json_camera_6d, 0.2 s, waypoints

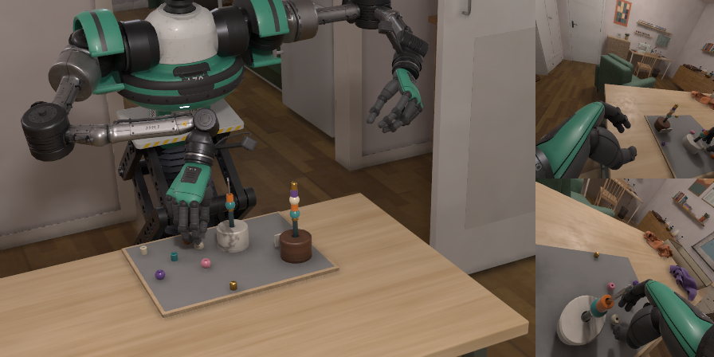R -140 108 1807, 4 91 41, -36 40 -84, 30, tips 15 24 125, 24 69 126, 7 69 125, -10 40 66, -21 39 60. L 237 -122 1904, -64 76 -5, -48 -35 80, 31, tips 15 -24 125, 24 -70 125, 6 -70 125, -10 -40 66, -21 -39 60. Base. Camera 884, -4 -91 -41
{"right": {"position": [-0.140, 0.108, 1.807], "rotation": [0.933, 0.112, -0.342, -0.358, 0.398, -0.845], "gripper": 0.030, "thumb": [0.015, 0.024, 0.125], "index": [0.024, 0.069, 0.126], "middle": [0.007, 0.069, 0.125], "ring": [-0.010, 0.040, 0.066], "little": [-0.021, 0.039, 0.060]}, "left": {"position": [0.237, -0.122, 1.904], "rotation": [-0.593, -0.543, -0.594, -0.483, -0.351, 0.802], "gripper": 0.031, "thumb": [0.015, -0.024, 0.125], "index": [0.024, -0.070, 0.125], "middle": [0.006, -0.070, 0.125], "ring": [-0.010, -0.040, 0.066], "little": [-0.021, -0.039, 0.060]}, "base": [0.000, 0.000, 0.000]}

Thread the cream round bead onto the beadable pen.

{"right": {"position": [-0.141, 0.126, 1.816], "rotation": [0.933, 0.112, -0.341, -0.357, 0.399, -0.845], "gripper": 0.030, "thumb": [0.015, 0.023, 0.125], "index": [0.024, 0.069, 0.126], "middle": [0.007, 0.069, 0.125], "ring": [-0.010, 0.040, 0.066], "little": [-0.021, 0.039, 0.060]}, "left": {"position": [0.237, -0.123, 1.904], "rotation": [-0.592, -0.546, -0.593, -0.481, -0.351, 0.803], "gripper": 0.030, "thumb": [0.015, -0.024, 0.125], "index": [0.024, -0.069, 0.125], "middle": [0.006, -0.069, 0.125], "ring": [-0.010, -0.040, 0.066], "little": [-0.021, -0.039, 0.060]}, "base": [0.000, 0.000, 0.000]}
